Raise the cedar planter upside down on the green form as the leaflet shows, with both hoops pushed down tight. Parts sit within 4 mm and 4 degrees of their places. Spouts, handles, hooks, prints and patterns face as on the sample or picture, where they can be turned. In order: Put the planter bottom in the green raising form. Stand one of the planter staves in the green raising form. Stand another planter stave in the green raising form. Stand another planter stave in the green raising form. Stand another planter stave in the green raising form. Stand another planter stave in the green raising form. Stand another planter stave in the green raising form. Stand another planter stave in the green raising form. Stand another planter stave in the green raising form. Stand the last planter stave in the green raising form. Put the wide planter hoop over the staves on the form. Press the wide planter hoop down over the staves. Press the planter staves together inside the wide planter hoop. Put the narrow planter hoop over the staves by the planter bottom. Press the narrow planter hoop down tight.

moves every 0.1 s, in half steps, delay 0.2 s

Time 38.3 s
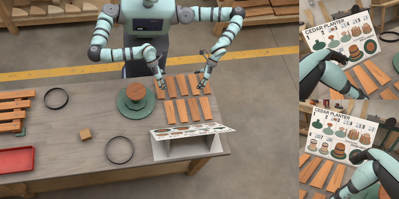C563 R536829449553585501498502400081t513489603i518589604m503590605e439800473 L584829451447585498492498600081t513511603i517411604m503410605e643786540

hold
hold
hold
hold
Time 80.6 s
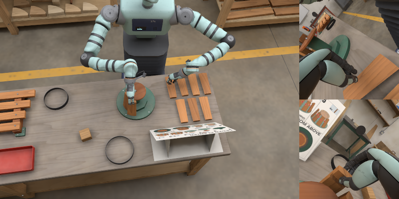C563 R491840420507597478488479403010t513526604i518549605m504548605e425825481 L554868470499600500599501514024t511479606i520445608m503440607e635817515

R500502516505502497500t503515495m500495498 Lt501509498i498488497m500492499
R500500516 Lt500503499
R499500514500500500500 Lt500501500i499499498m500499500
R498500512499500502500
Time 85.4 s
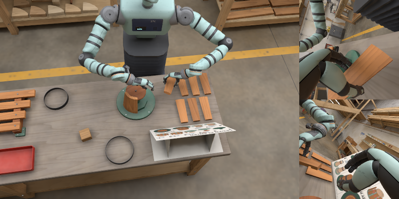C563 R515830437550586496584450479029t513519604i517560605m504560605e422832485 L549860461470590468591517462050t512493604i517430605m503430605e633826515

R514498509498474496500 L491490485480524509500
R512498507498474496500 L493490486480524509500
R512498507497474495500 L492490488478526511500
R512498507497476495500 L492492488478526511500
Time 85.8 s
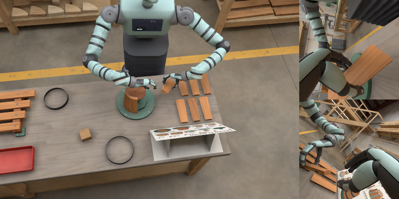C563 R518831439553585505585447497029t513519604i517560605m504560605e428833483 L546858457456581461581516443050t512493604i517430605m503430605e630831513

R512498507498476496500 L491490485478524511500
R514498509499474494500 L491490485480524509500
R515498507498474493500 L491490485480524509500
R513498506497474495500 L491490485478526511500
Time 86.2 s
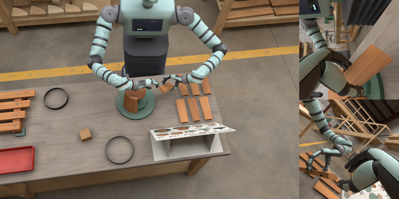C563 R521831440555582514581443515029t513519604i517560605m504560605e435833480 L544856454442570459566512426050t512493604i517430605m503430605e626835511

R512498507498476496500 L491492485478526511500
R512500507498476496500 L491492485480524509500
R509498508498480496500 L493492489484518507500
R506496505497488497500 L495492493488514505500
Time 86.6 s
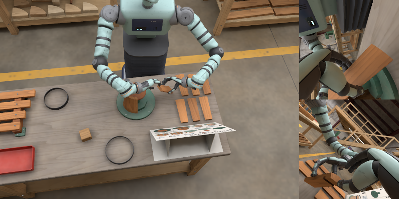C563 R525831441555580524574440531029t513519604i517560605m504560605e444830478 L542854450429559462550504413050t512493604i517430605m503430605e621838506

R502496504498494499500e521498499
L497496500497502500500
R499498504
hold
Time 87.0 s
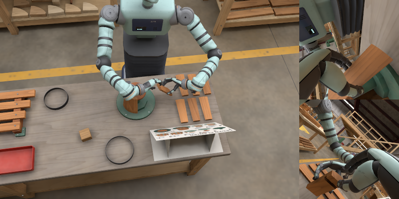C563 R526831442554580526571440536029t513519604i517560605m504560605e447829477 L542853449424554463544500410050t512493604i517430605m503430605e619838505

R500500503
R509512508
R518524512498500499500
R520528514
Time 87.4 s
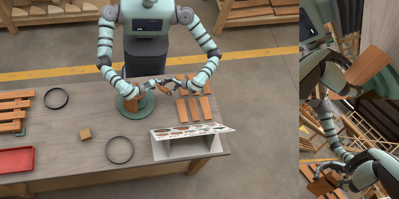C563 R527832442554580526571440536029t513519604i517560605m504560605e448830478 L541853449424554463544500410050t512493604i517430605m503430605e619838505

R518524512
R509512508
hold
L497496503
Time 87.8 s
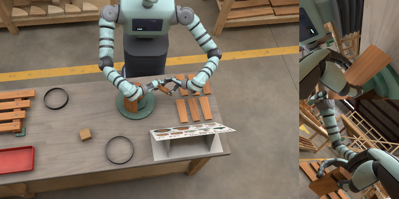C563 R531838444555580526571440536029t513519604i517560605m504560605e450834479 L542853449424554463544500410050t512493604i517430605m503430605e619838505

Rt500503500i500499500m500498500 Lt501497500
R499496504t500505500i500497500m500495500
Rt500505500
Rt500504500i500496500m500495500
Rt500504500i500497500m500495500
Rt500504500i500497500m500495500
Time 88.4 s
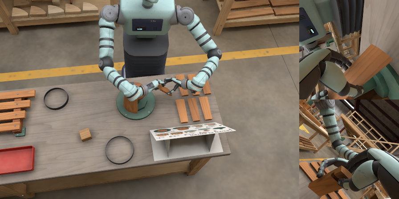C563 R531838444555580526571440536021t513523604i517557605m504556605e450834479 L541853449424554463544500410050t513493604i517430605m503430605e619838505

Rt500504500i500497500m500495500
Rt500499500i500496500m499500500
Rt500499500m500501500
Rt500502499i500501500m500499499 Lt500497500i500502500m500502500
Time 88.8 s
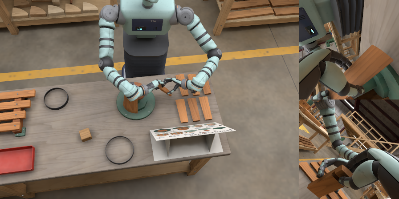C563 R531838444555580526571440536014t513526605i517553605m504551606e450834479 L541853449424554463544500410050t513493604i518430605m503430605e619838505

Rt501510498i500498499m500496499 Lt500497500i500502500
Rt501516495i500494498m500494498 Lt499495500i500505500m500505500
Rt501518494i500490497m500493498 Lt499495500m500505500
Lt500496500i500505500m500505500
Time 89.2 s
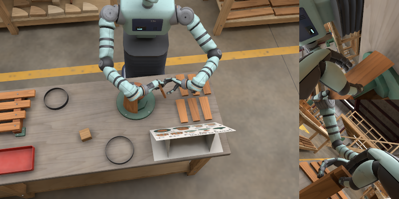C563 R531838444555580526571440536013t513527604i517553605m503551605e450834479 L541853449424554463544500410044t513489604i517433605m503432605e619838505

Rt501515495m501493497 Lt500496500i500504500m500505500
Lt500496500i500504500m500505500
Lt500496500i500504500m500505500
Lt500496500i500504500m500505500
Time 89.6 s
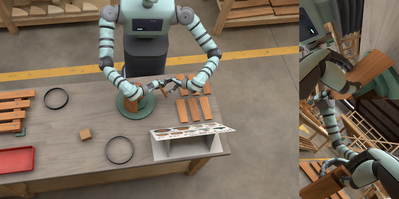C563 R531838444555580526571440536011t513528604i518552605m503551606e450834479 L541853449424554463544500410032t513484604i517439605m503439605e619838505

Lt500496500i500504500m500506500
Lt500496500i500504500m500506500
Lt500496500i500504500m500506500
Lt500496500i500504500m500506499
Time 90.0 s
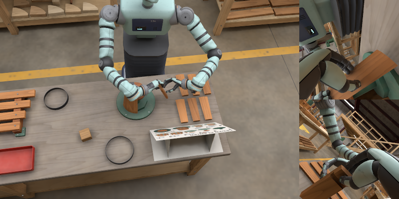C563 R531838444555580526571440536011t513527604i518552605m504551605e450834479 L541853449424554463544500410022t513479604i517444605m504445606e619838505

Lt500496500i500504500m500506499
Lt500496500i500504500m500505500
Lt500495500i500504500m500504500
Lt500495500i500504500m500504500
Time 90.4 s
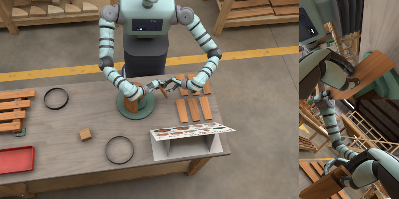C563 R531838444555580526571440536011t513527604i518552605m504551605e450834479 L541853449424554463544500410012t513475605i517449605m504452605e619838505

Lt500495500i500504500m500504500
Lt500495500i500505500m500503500
Lt500504500i500495500m500490500
Lt500511500i500488500m500482500
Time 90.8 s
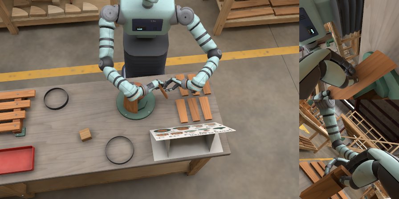C563 R531838444555580526571440536011t513527604i518552605m504551605e450834479 L541853449424554463544500410002t513469605i517453605m504457605e619838505

Lt500517500i500482500m500478499
Lt500518500i500481500m500472497
Lt500519500i500481500m500475497
Lt500514500i500486500m500488501
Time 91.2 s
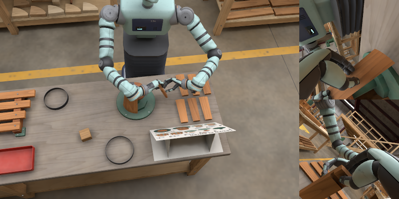C563 R531838444555580526571440536011t513527604i518551605m504551605e450834479 L541853449424554463544500410029t513481605i517441605m503438605e619838505

Lm500499502
hold
hold
hold
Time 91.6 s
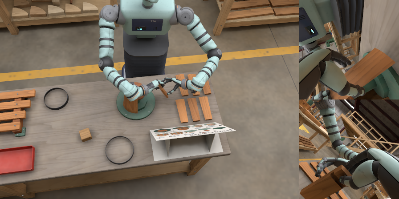C563 R531838444555580526571440536011t513527604i518551605m504551605e450834479 L541853449424554463544500410061t513496605i517424606m503422605e619838505

L506492505
L523480513501498498500
R497496500500504500500 L534476515505492497500
R495494493500512503500 L529486503514484493500
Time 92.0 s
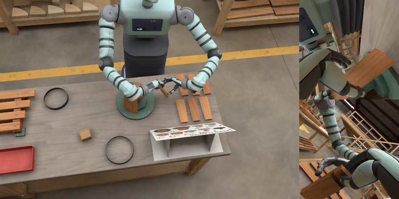C563 R531838444555580526571440536011t513527604i518551605m504551605e450834479 L543852450425554463544500410061t513497605i517424606m503424605e621837506

R491492485499520504500 L520498491520478491500
R488492477499528507500 L514504486522474489500
R488492474499532507500 L511504486522474489500
R488492474499534507500 L511504486520474491500
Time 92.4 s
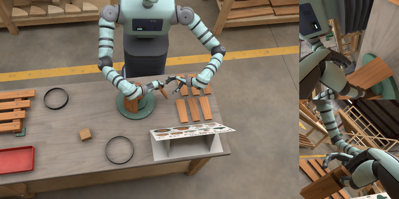C563 R530837441555581519576442528011t513527604i518551605m504551605e446834480 L549851449433563460556507417061t513497605i517424606m503424605e625833508

R489490475499534507500 L513504485520474491500
R488492477499534507500t502516495 L513504485522474489500
R486494476499534507500 L511504486522476489500
R486494476501534508500 L511504486520476488500
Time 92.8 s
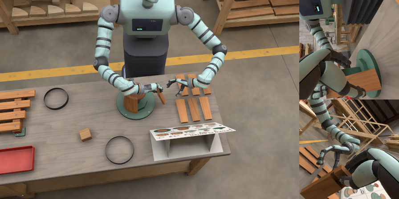C563 R528836434553585505584447507011t513527604i518551605m504551605e440835481 L553853445447574460572515432061t513497605i517424606m503424605e626830508

R483494476501534508500 L513504485520474488500
R483494476501534506500 L514504483522474489500
R485494477501534506500 L513504485520474491500
R482494478501534506500 L513504485520474491500
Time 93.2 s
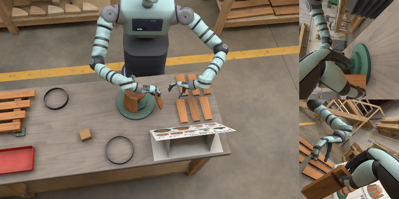C563 R524836428547588493586452484011t514527605i518551605m504550605e434833481 L556855441461585464585517450061t513497605i517424606m503424605e626826506

R481496479499534504500 L513506485520474488500
R480498481500534503500 L513506485520474488500
R478498482502534504500 L514504483522474489500
R476500485502536504500 L514504483522474489500
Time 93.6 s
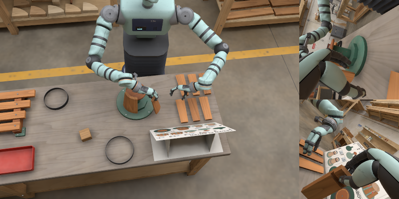C563 R521836422540590482581456461011t514527605i518551605m504550605e430832482 L560858437475593472594517471061t513497605i517424606m503424605e626823504

R476502488500536503500 L513506485520474488500
R474502494502534501500 L513506485520476488500
R472504500502534501500 L515508481520476491500e485482477
R469508506502534501500 L517514480520474491500
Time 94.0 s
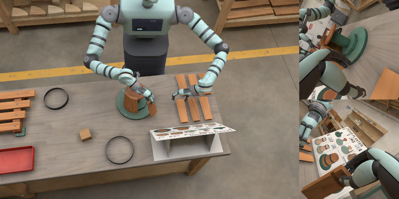C563 R515837419532591473569458441011t514527605i518551605m504550605e427832483 L564860434488598484599511493061t513497605i517424606m503424605e624819500

R467508512502532501500 L518520481519476490500
R472506516502528501500 L520530482512484492500
R479504516499520502500 L516532487507492495500
L508516496
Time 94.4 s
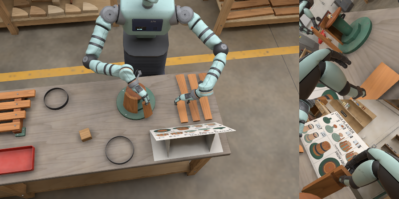C563 R508839420524591467552459425011t514527605i518551605m504550605e425836485 L568864429496600498599504511061t513497605i517424606m503424605e621818497

R496498505
hold
L499496502
hold
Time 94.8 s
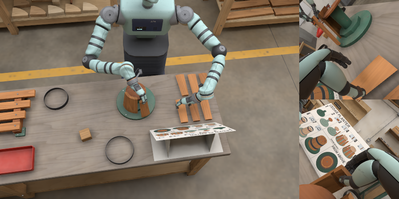C563 R506840421521591465548459422011t514527605i518551605m504550605e424837486 L570868428498600500599502514061t513497605i517424606m503424605e620819496

hold
R499498507508498506500 L497516500
R499502514513496513500 L498538499
R497502516514496514500 L500544497499498502500
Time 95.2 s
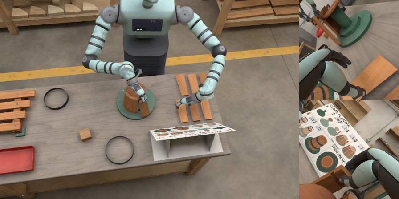C563 R506840421521592466548460422011t514527605i518551605m504550605e425836486 L570868427498600500599502514061t513497605i517424606m503424605e619820496

R496500515513498513500 L498542499
R493500515510498510500 L499534502
R491500514506498505500 L499526502t500499500i500502500m500503501
R490500512 L499512502t500496500i500504500m500505501
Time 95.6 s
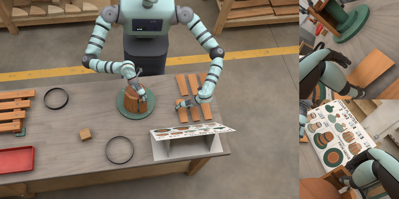C563 R506841424512596476553473420011t514527605i518551605m504550605e425832483 L570879427497600500599503514061t513497605i517424606m503424605e617825496

R491500511 L497500503m500505500
R494500511498500499500 Li500504500m500505500
R495500509497500497500t500512496i499494497m500496498 Lt500497500i500504500m500505500
R495498506497500497500t500504499i500498499m500499499 Lt500497500i500504500m500505500
